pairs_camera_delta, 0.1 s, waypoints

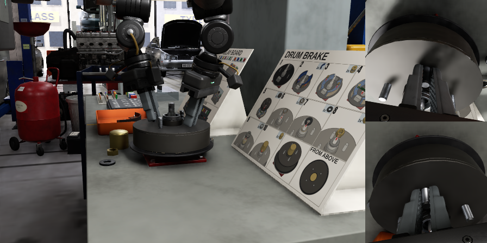R 19 -3 862, -27 90 35, -49 18 -85, 11. L -74 -15 913, 27 96 4, 50 -18 85, 11. Camera 274, 0 -98 -21

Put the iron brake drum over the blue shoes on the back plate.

R: position x=-1 y=-1 z=+0 rotation rx=+0.0 ry=-0.1 rz=+0.0 grip=-11 | L: position x=-2 y=-1 z=+0 rotation rx=+0.4 ry=-0.6 rz=-0.1 grip=-11
